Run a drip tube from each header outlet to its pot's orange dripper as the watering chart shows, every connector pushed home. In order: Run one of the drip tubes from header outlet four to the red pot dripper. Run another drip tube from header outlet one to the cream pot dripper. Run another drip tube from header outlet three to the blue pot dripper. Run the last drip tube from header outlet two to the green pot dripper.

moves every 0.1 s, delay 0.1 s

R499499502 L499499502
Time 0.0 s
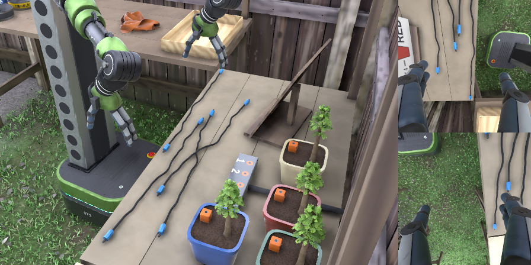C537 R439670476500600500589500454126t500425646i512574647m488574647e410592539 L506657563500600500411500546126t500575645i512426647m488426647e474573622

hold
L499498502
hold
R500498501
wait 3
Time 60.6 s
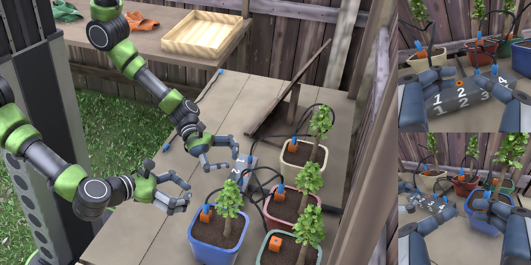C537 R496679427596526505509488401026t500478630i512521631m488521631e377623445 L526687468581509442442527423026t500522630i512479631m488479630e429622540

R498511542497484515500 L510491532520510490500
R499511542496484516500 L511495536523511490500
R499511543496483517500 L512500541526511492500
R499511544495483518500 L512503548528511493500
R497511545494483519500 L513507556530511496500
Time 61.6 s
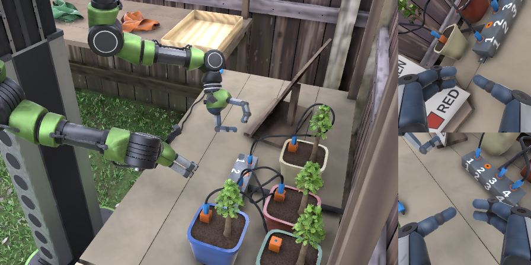C537 R493689464559573535558491419026t500478630i512521631m488521631e388623439 L535689511562546437433573487026t500523630i512479631m488479630e432623532

R491503535487487518500 L501506589527504512500
R491501533486488516500 L498504589525503513500
R490499531485489515500 L496502589523501513500
R489498530485489514500 L494500588521500514500
R487497529485490513500 L492498588520499514500
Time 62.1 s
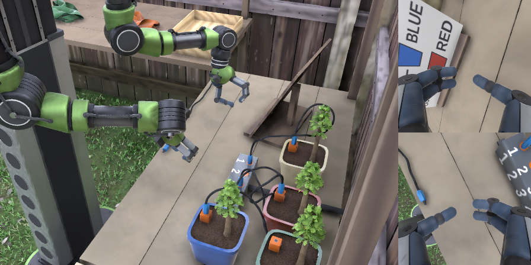C537 R489692480531591526575494434026t500478630i512521631m488521631e401622441 L535693551548577458421559518026t500523630i512479631m488479630e445623535

R487496529485490511500 L491496588519499515500
R485496528485490510500 L490495587518499515500
R484495527485490509500 L489494587517498514500
R482496526485490508500 L487494587517499514500
R481497526486491507500 L487494586517499513500
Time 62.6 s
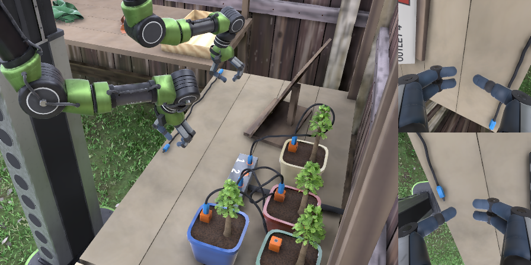C537 R483691492511599507585494448026t500478630i512521631m488521631e412620449 L531692591530594483411534529026t500523630i512479631m488479630e460621546

R479498524487491506500 L487495583516501512500
R479499522489492505500 L488496577515502510500
R483500517492493503500 L491496561512502508500
R487501511495495502500 L495497542509502505500
L498498521
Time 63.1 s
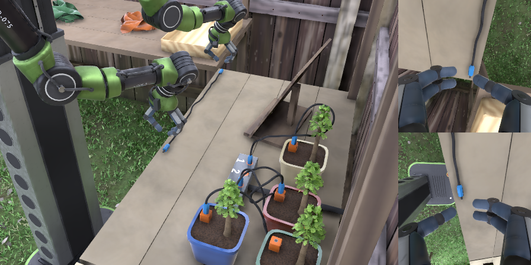C537 R474690502503599487592492462026t500478630i512521631m488521631e416617458 L524691630512599505407510535026t500523630i512479631m488479630e473614563

R496500502 L499499508
R498500500
R499500500500500500500
hold
hold
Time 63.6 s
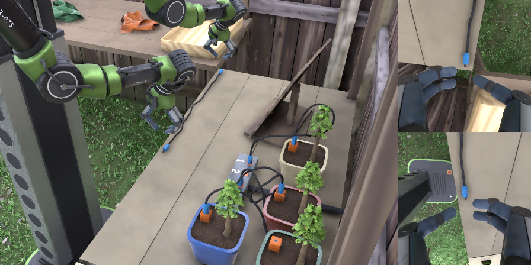C537 R473690503503599486593493464026t500478630i512521631m488521631e417616458 L524691633511599508407507536026t500523630i512479631m488479630e474613564

hold
hold
R498500498 L499498498
hold
hold
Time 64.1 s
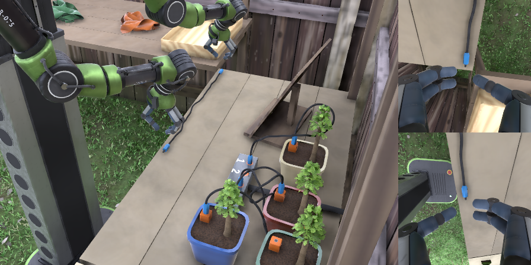C537 R473691503503599486593493464026t500478630i512521631m488521631e417617458 L524691633511599508407507536026t500523630i512479631m488479630e474613564

hold
hold
R499502499 L499502499
R499508499e501508501 L499508499e501508501
R499516499e501516501 L499515499e501516501
R499520500e501522501 L499519500e501522501
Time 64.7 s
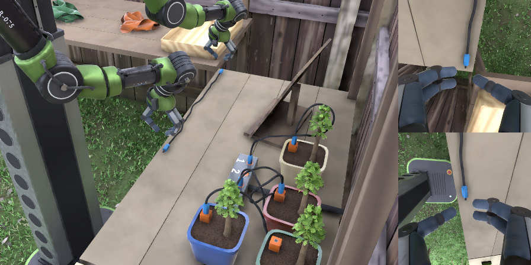C537 R473693503503599486593493464026t500478630i512521631m488521631e416619458 L524693633511599508407507536026t500523630i512479631m488479630e474616563

R499517500e501519501 L499517500e501519501
R499510500e501511501 Le501511501
hold
hold
hold
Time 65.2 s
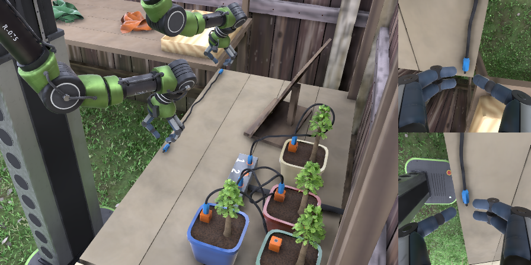C537 R473698503503599486593493464026t500478630i512521631m488521631e416624458 L524698633511599508407507536026t500523630i512479631m488479630e474621563

R501507501501500502500 L498508498501500502500
R504515502501499504500 L498515496502500504500
R505521502502499505500 L499521496502500505500
R504521502502499505500 L500521496502500505500
R502518501 L499518498502500504500
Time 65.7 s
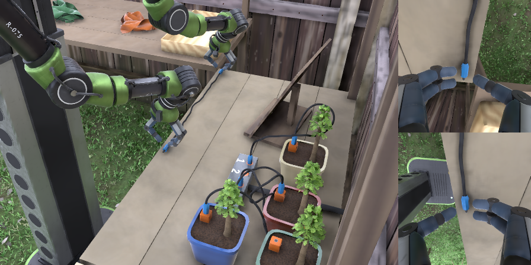C537 R474705504497599488593498465026t500478630i512521631m488521631e423621461 L524705632506599510407502536026t500523630i512479631m488479630e477619565

R500513500 L498513498
R499509499 L498509499
R498506499 L498506499
hold
R499503500
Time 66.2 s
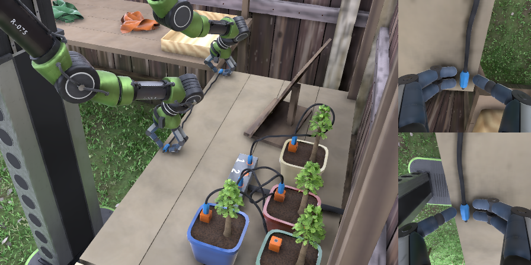C537 R475708504496599489594500465026t500478629i512521630m488521631e425619463 L524708632504599512407499536026t500522629i512479630m488479630e479617566

hold
Rt500503501i500496500m500496500 Lt500496500i500504500m500504500
Rt500504501m500495500
Ri500496501m500495500 Lm500505500
Rt500504501i500496501m500495500 Lt500496501i500504501m500505501
Rt500504501i500496501m500495500 Lt500496501i500504501m500505500
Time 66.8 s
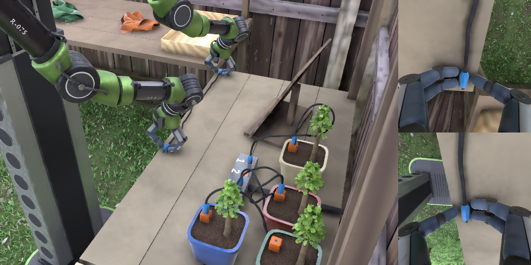C537 R474709504496599489594500465018t500481629i512518630m488516631e426619463 L524709632504599512407499536019t500519629i512483630m488483630e480617567

Rt500504501i500495500m500495500 Lt500496501i500504501m500505500
Rt500504501i500495500m500495500 Lt500496501i500505501m500505500
Rt500499501i500495501m500499500 Lt500500501i500505500m500502500
Ri500495500 Li500500501
Rt500502499i500499499m500497498 Lt500495497i500503498m500504497
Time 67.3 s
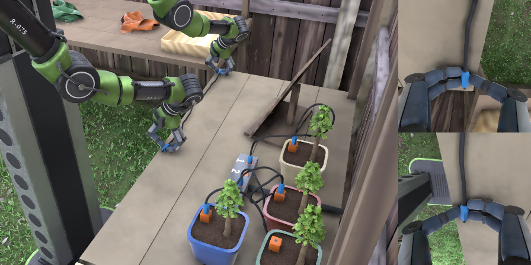C537 R475708504496599489594500465010t500485629i512512631m488512631e426619463 L524708632504599512407499536011t500515630i512487631m488488631e480617566

Rt500509495i500496497m500493496 Lt500490494i500506496m500508495
Rt500513492i500493495m500490494 Lt500486491i500509495m500510494
Rt500513493m500490495 Lt500488493
Ri500492496m500490495
hold
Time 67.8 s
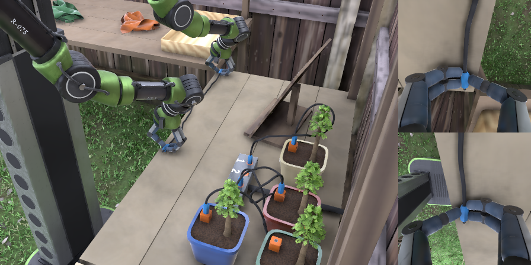C537 R475709504496599489594500465007t500487627i512511629m488511630e426619463 L524709632504599512407499536008t500513627i512488629m488489630e480617566

Lm500510495
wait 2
R500495497502501499500 L499496495499498497500
R502487493504503496500 L500491490497495492500
R507473486507505491500t500509495i500493496m500491495 L502481479494490485500t500491496i500507497m500509496
R511461478510507487500t500507496i500494497m500492496 L503471467491487480500t500493497i500506497m500507496
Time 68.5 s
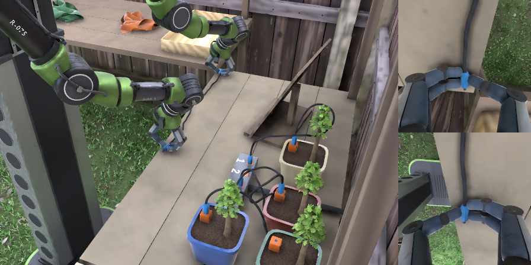C537 R476706503499600492593498463007t500487627i512511630m488511630e420623458 L525707630509599510406505533008t500513627i512488630m488489630e474621563

R516452469513508484500t500508496i500493497 L506465452488485476500
R521447463514509483500t500510495i500492496m500490495 L508462442486486475500t500491495i500508496m500509495
R525446458514509482500t500511493i500491495 L511464435484487477500t500490494
R527448455514509482500 L513466431483489479500t500489493i500509495m500510494
R528451454513509483500m500489494 L515469429483491481500t500489494
